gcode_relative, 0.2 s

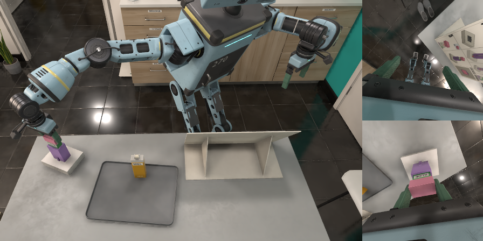R -27 -842 169, -8 11 -99, -87 -50 1, 55. L 429 53 319, 0 0 -100, 0 -100 0, 110. Base. Camera 806 -842 989, -53 42 -74, 62 79 1

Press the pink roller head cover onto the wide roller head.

T1 G91 G1 X-0.2 Y-0.1 Z-4.5 A0.0 B0.0 C0.0 S45.4
